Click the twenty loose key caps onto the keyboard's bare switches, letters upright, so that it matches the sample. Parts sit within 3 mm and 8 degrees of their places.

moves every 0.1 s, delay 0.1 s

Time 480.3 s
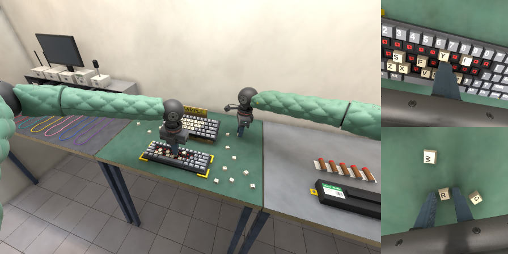C537 R564643422500600500510500599028e645565326 L483636381500600500595500468000e363554350

L500506498
hold
R501499499500500500472
hold
hold
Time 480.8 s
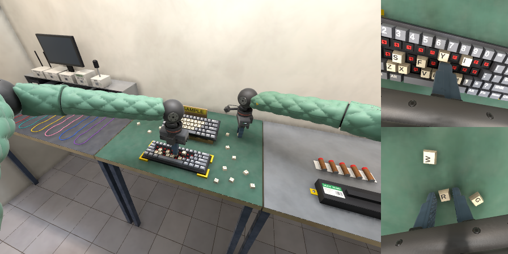C537 R564643422500600500510500599022e645565327 L483636381500600500595500468000e363553350

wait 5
R500500500
hold
hold
R499492497500504500500 L500497498
R496483495500509500500 L500488499500499500528
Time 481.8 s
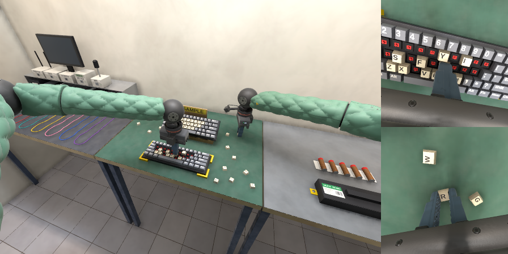C537 R564643422500600500511500599017e644565327 L483636381500600500595500468000e363553350

R489474488500513500500 L498479504500497500500
R482471481500516500500 L496476512500494500500
R476474477500518500500 L492474526500490500500
R473481477500518500500 L488475538500488500500e504490502
R470486477500518500500 L487478546500487500500
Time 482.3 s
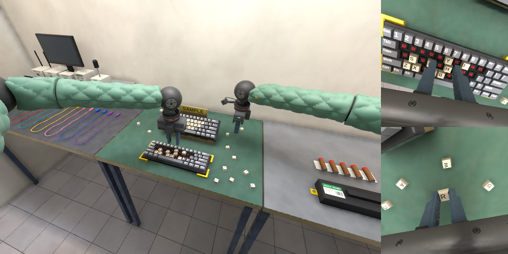C537 R555631414500600500538500592017e646560326 L480625389500600500598500479028e362550349

R469488478500518500500 L487481548501486500500
R468490478500518500500 L486483548501486500500
R467491479500518501500e484498512 L486485547500487500500e512497508
R465492480500518501500 L486487549500486500500e515497510
R464493481500518500500 L485488550501486501500e518500512
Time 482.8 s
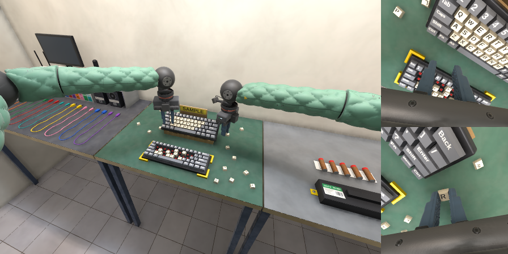C537 R538626402500600501567500574017e642558329 L472617416500600499600500505028e364546349

R464496482499518500500 L485491550501486501500e520502513
R464496483499518500500 L486493550501487500500e522503514
R463497485500518501500 L486495549501487500500e523504514
R463497487501518501500 L486497549501486501500e527507516
R462498488500518500500 L486499549501486501500e531509518
